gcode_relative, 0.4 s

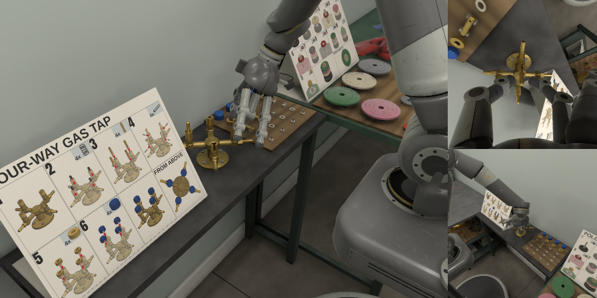R 540 -66 134, 25 37 -89, -74 66 7, 25, tips 0 -26 175, 30 123 159, 0 22 178, -30 122 159. Base. Camera 8 666 727, 49 -62 -61, -79 -62 0

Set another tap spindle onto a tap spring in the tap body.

G91 G1 X1.6 Y1.5 Z0.9 A-10.3 B9.7 C-4.6 S25.3
M100 (thumb) 0.0 -1.0 1.4
M100 (index) 0.0 1.0 -1.0
M100 (middle) 0.0 4.5 1.9
M100 (ring) 0.0 1.9 -2.1
